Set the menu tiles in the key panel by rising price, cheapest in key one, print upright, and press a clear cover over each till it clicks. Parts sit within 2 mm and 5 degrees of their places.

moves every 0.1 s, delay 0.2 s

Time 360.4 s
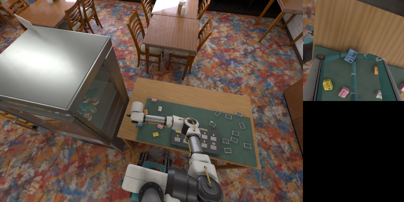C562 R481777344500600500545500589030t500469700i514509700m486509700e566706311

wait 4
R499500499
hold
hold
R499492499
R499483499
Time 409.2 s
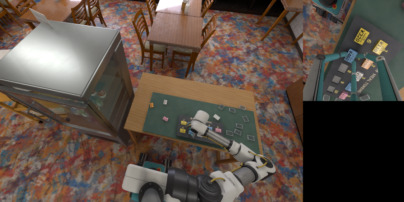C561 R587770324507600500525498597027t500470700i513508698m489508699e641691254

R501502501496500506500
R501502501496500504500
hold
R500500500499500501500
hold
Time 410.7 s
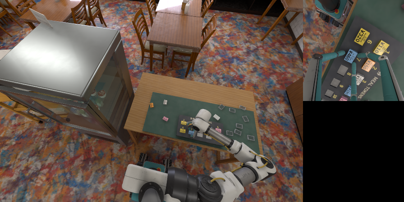C561 R588771324500600495525504597043t500460700i519512698m482512698e641690254

Ri501500502
hold
Ri502500501
Ri503501500
Ri504501500
Ri504502499
R498495499i504502500
R498487500
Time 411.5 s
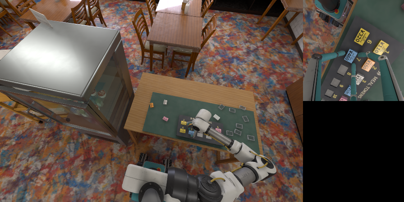C561 R588771324500600496525504597046t500461699i521512699m479513699e641690254

R493479508500502500500i500500501
R486475519500506499500t500501500i498499500
R475477534501514499500i497499500
R466482548501525499500i498499500
R460487556502535499500
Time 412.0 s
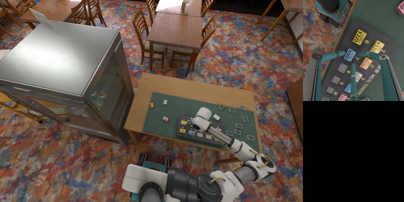C561 R585765327501600496528504596047t500462699i523513699m479513699e639690260

R457493560502541499500e462517557
R456496562502543499500e458515556
R456498562503544499500
R456498562503544499500
R456498562503544499500
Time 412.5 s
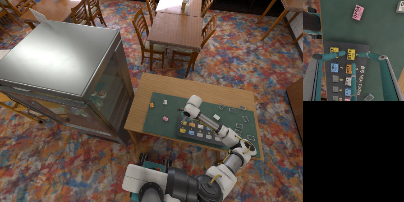C562 R572762347500600497566502575046t500462699i522512699m479513699e628696278

R456498561503544499500
R456498562503544500500
R457500559503542500500
R460504556503539500500e442498536
R465509548503533500500e447496530
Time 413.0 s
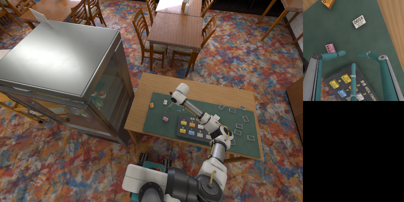C562 R553762375500600499599500517045t500462699i522512699m479513699e601700301

R472514540503524500500
R480518529502515500500
R487519518502508500500
R493516509
R497512503
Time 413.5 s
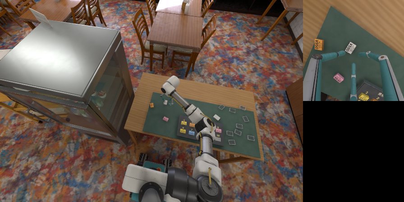C562 R542767393500600501598501479045t500462699i522512699m479513699e583699310

R498507500
hold
R499501499
R499500499
hold
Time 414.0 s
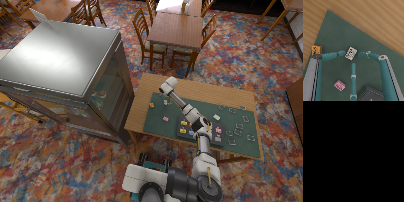C562 R541771394500600502597501477045t500462699i522512699m479513699e582701310

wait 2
R499504500499500499500
R499509501498500499500
R498513502
R499513501498500500500
R499511500
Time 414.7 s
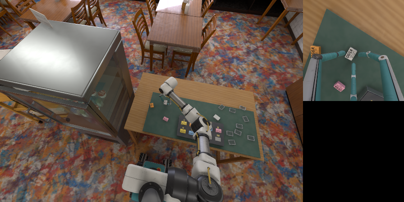C562 R541773395500600501597500477045t500462699i522512699m479513699e580701311

R499507499
hold
hold
hold
hold
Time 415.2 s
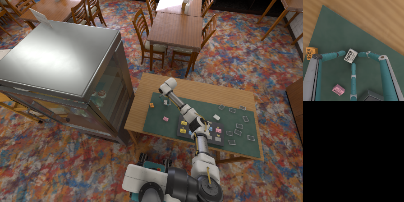C562 R541777395500600499597500477045t500462699i522512699m479513699e578701311

R499499500t500505501i496498501m503498501
hold
Rt500505500i496498500m504497500
Rt500507499i495497499m505497499
Rm505497499
Rt500506500i496497500m505497500
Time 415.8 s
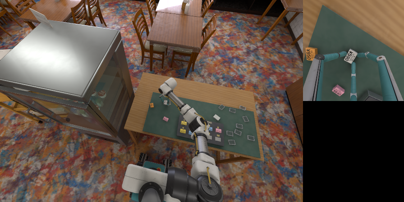C562 R541777395500600500597500477034t500469700i517510700m483510700e578701311

Ri495496499m504496499
Rt500506499i495495499m504495499
Rt500508498i494494498m505494498
Ri495493498m505493498
Rt500509498i496493498m504492498
Ri497492498
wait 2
R499491499
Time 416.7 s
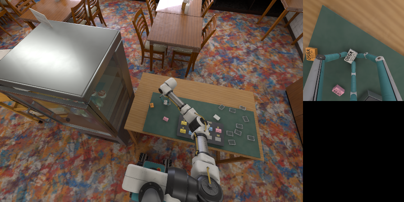C562 R541777395500600500597500477029t500470700i514509700m486509700e578702311

R499482498
R500469497
R501462495e513487503
R504465493
R505473492
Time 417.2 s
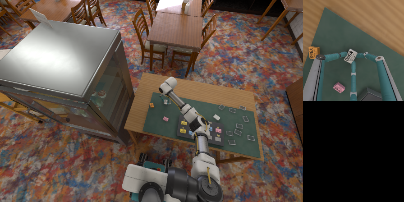C562 R541772395500600500597500477029t500470700i515508700m486508700e580700311

R504485494
R502492496
hold
hold
hold
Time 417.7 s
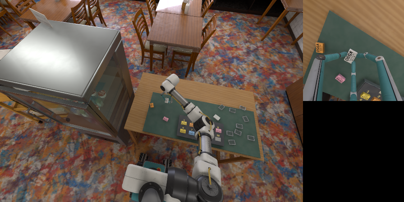C562 R543763393500600500597500477029t500470700i515508700m486508700e584698311

R502496495
R507494489500499500500
R516494478500495500500
R526496467500489500500
R537498456500479500500
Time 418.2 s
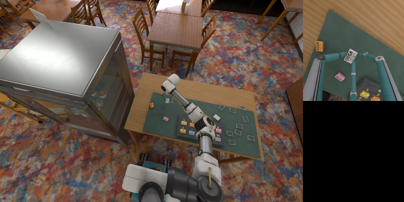C562 R545762390500600500598500478029t500470700i515508700m486508700e588698309

R544498447500469500500e562504461
R549499442499462500500e566499455
R550498439499458500500e565494451
R550499438499457500500e562491447
R550499439499457500500e558487444
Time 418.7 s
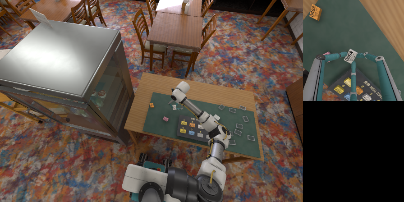C562 R562762370500600501598500519029t500470700i515508700m486508700e612700293

R550499439499457500500e554484442
R550499439499457499500e551480439
R550499439499457500500
R550499439499457500500
R547498442499460500500
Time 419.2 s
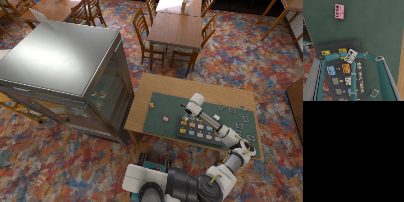C562 R580762349500600501574499567029t500470700i515508700m486508700e629696275

R543499447499463500500
R538501453499471499500
R532503460499478500500
R525505468499487500500
R519507476499493500500
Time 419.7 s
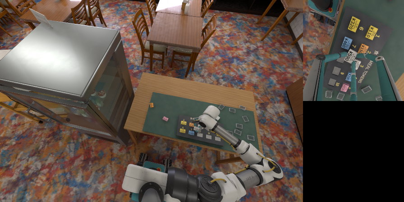C561 R599763326500600500530499596029t500470700i515508700m486508700e645683247

R511508485
R506508492
R501505497500499500500
R500503499
hold
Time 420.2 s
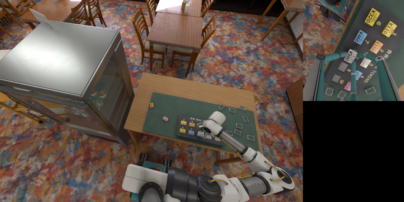C561 R604766320500600500523500597029t500470700i515508700m486508700e646680240

hold
hold
R498504498504501495500
R497508498506501492500
R497510497506500493500
R497508498504500496500
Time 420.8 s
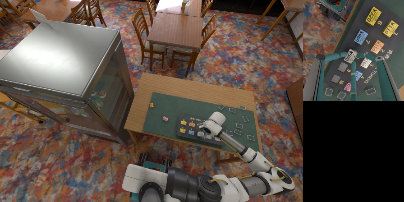C561 R605767320502600502523498597029t500470700i515508700m486508700e646681239

R497505499
R496503498
R497502499499500503500
R499501499497500506500
R501501501496500506500
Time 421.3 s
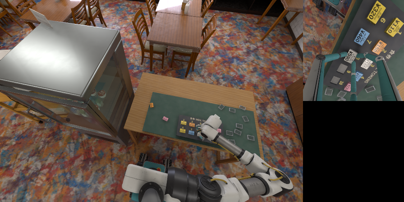C561 R604770320507600506523493597029t500470700i515508700m486508700e646683238

R501502501496500504500
hold
hold
hold
hold
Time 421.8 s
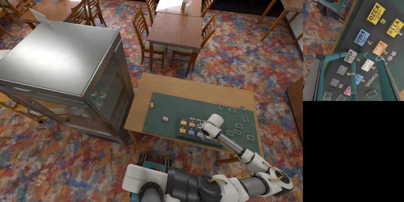C561 R604771320501600501524498597029t500470700i515508700m486508700e646682239

Rt500494500i504502499m496502499
Ri503502499m497502499
Rt500494500i503502499m497502499
R499499499t500493501i505503501m495503501
Rt500492501i503502501m497502501
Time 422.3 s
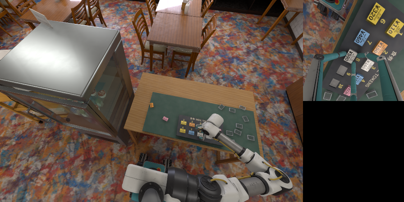C561 R604771320501600501524499597037t500465700i517510699m483510699e646683239

Rt500492501
Rt500494500
Rt500497499
Rt500501499
Rt500506499
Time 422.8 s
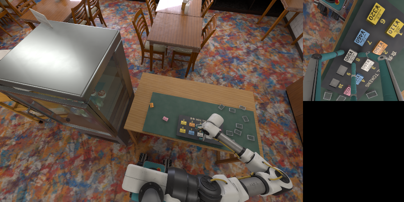C561 R604771320501600501524499597048t500456700i520512700m480512700e646683239

Rt500506500
Rt500502500i500499500
Ri500499501
hold
R499495499i499499501
R499487499
R491480504
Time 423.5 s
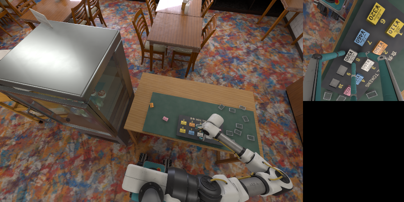C561 R604771320501600501524498597044t500461700i520511701m480512700e646682239

R478475511500501500500i501501499
R460478520500503500500t500501500m499500500e492510533
R445482529500506500500
R434488534500507500500
R429493537499508500500
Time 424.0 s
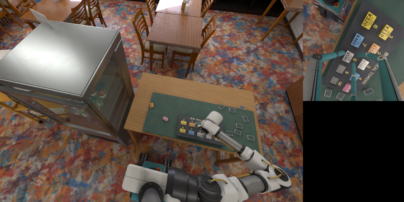C561 R599765323501600501525498597044t500461700i520511700m480512700e645683244

R427496538499509500500
R426497539500509500500
R426498539500509500500e455522562
R426498538500509500500
R429501536500508500500
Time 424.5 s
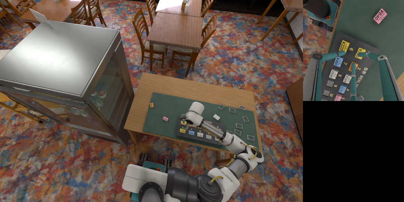C562 R572762337501600500535500594045t500462700i521512700m479512700e633695269

R435504533500508500500
R444509528501506501500
R455514523501505501500
R467517516
R479519510
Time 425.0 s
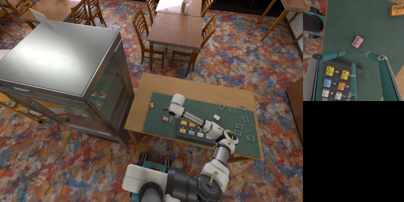C562 R546763351501600499546500589045t500462700i521512700m479512700e613702291

R489516505
R495512502
R498507500
hold
R498501499
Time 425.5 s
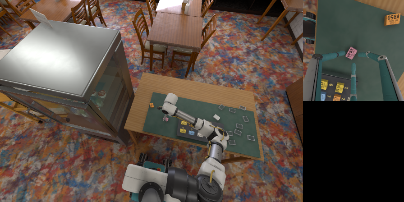C562 R538770356500600500548500588045t500462700i521512700m479512700e605706295

hold
hold
hold
R498504499500501499500
R498509499
R498514499
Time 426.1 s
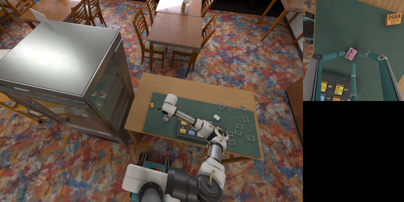C562 R537772356500600500548500588045t500462700i521512700m479512700e605706295

R499514500e500502499
R499511500
R500507500
hold
R499501499
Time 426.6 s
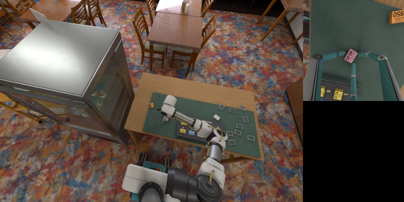C562 R537777356501600500549500587045t500462700i521512700m479512700e604707294

hold
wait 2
Rt500505500i495497500m505497500
hold
Rt500505500i495497500m505497500
Rt500505500i496498499m504498499
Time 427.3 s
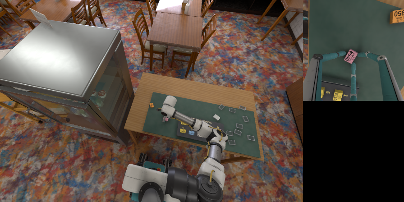C562 R537777356501600500549500587036t500466700i517510700m483510700e604708294

Rt500505500
Rt500505500m503498499
Rt500506499i497497499m504497499
Rt500507499i496496499m504496500
Rt500508499i495494499m503495500
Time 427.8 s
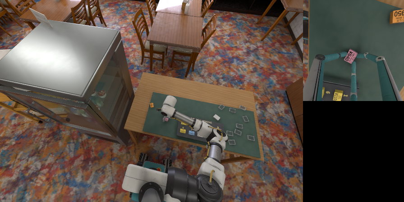C562 R537777356500600500549500587030t500469700i514509700m486509700e604708294

Rm502494500
Rt500509498i496493498m503493498
hold
hold
R499492499
R499483499
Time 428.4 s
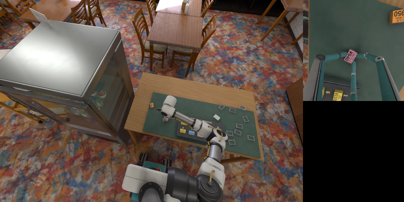C562 R537777356501600500549500587029t500470700i513508700m486508700e604708294

R501470499
R503462498
R506465496
R507474495
R506484496
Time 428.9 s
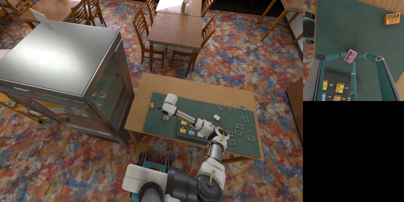C562 R538767356500600500549499587029t500470700i513508700m486508700e606704295

hold
hold
hold
hold
R503496497
R510494494
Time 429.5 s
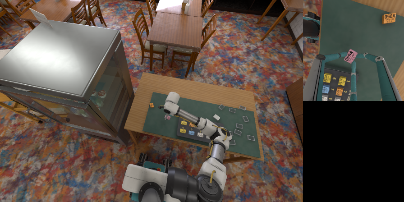C562 R540763355501600500549500587029t500470700i513508700m486508700e608703295

R523494488500499500500
R536496481500498500500
R549498475500496500500
R558498471499494500500e547486457
R563498469499493500500e549482452
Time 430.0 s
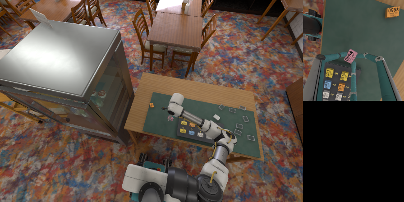C562 R550762350500600500547500588029t500470700i513508700m486508700e617701288

R565498468499493499500e547480448
R564499467500493499500e544479445
R564499468500492499500
R564498468500492500500
R564498468499492500500
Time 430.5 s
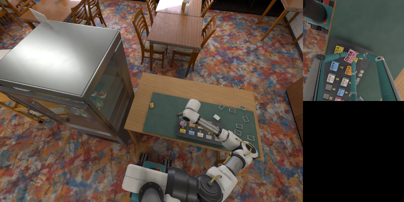C562 R576762338501600500538499593029t500470700i513508700m486508700e634694268

R565498468499493500500
R564499468500493499500
R562499469500493499500
R559499470500493499500
R553501473500494499500
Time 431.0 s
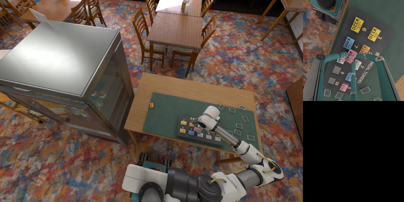C561 R602762325501600500528500596029t500470700i513508700m486508700e645683245

R546502477500496500500
R536505482500497500500
R527507486
R516508491
R508507495
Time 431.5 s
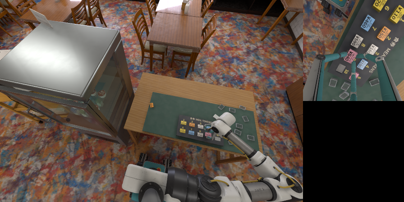C561 R619763317501600500522500597029t500470700i513508700m486508700e648675233

R502505498
hold
hold
hold
hold
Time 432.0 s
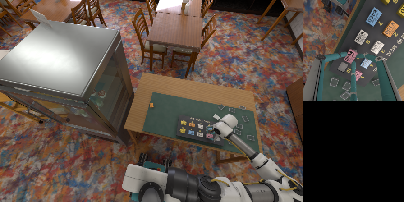C561 R622766316501600500522500598029t500470700i513508700m486508700e648674230

R498504499503500496500
R497509498506500493500
R496511498506500493500
R497509498
R497505499
R496503498
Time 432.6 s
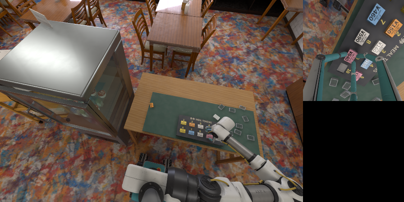C561 R622769316507600505522493597029t500470700i513508700m486508700e648674229

R497501498499500503500
R499501499497500506500
R501501501496500506500
R501502502496500504500
hold
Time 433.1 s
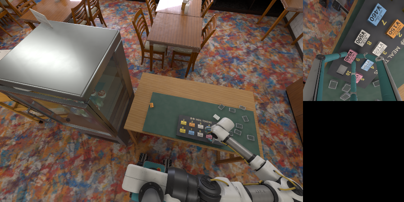C561 R621771316503600503522496597029t500470700i513508700m486508700e648675229

hold
Ri500499499m501499499
hold
Ri500497498
Rt500508499i499495499m502496499
